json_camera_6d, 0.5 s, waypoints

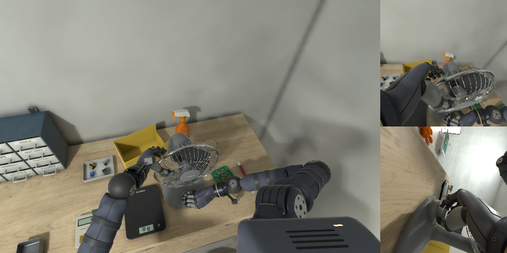R -6 319 989, -73 -2 68, -54 62 -57, 23, tips 16 28 124, 21 66 125, 4 67 125, -12 60 122, -28 63 109. L -84 128 781, 66 25 71, 37 71 -60, 76, tips 14 -2 125, 21 -93 126, 4 -93 125, -13 -95 121, -28 -91 108. Camera 1006, 4 -66 -75
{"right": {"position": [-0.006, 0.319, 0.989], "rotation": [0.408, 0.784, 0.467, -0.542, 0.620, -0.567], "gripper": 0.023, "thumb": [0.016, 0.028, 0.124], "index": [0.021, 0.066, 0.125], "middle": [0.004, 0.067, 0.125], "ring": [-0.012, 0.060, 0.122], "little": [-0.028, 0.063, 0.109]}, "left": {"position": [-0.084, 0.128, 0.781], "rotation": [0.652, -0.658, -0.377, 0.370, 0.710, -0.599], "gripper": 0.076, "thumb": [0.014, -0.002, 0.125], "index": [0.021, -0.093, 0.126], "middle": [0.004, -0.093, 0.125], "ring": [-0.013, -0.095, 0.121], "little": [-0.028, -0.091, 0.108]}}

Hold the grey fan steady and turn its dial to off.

{"right": {"position": [-0.004, 0.318, 0.992], "rotation": [0.440, 0.612, 0.657, -0.056, 0.749, -0.660], "gripper": 0.009, "thumb": [0.018, 0.062, 0.110], "index": [0.020, 0.045, 0.117], "middle": [0.004, 0.055, 0.120], "ring": [-0.012, 0.061, 0.122], "little": [-0.028, 0.063, 0.109]}, "left": {"position": [-0.082, 0.128, 0.781], "rotation": [0.651, -0.659, -0.378, 0.371, 0.709, -0.599], "gripper": 0.061, "thumb": [0.016, -0.014, 0.126], "index": [0.021, -0.093, 0.126], "middle": [0.004, -0.088, 0.125], "ring": [-0.013, -0.092, 0.121], "little": [-0.028, -0.091, 0.108]}}
